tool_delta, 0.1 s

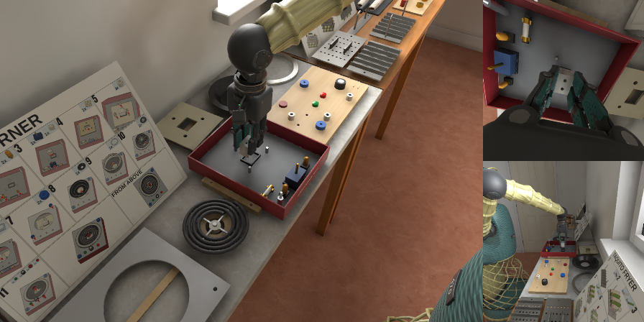R 22 580 596, 0 100 0, -82 0 57, 26. Camera 664, 1 74 67, 100 -1 0

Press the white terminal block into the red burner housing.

R500500500500500500491
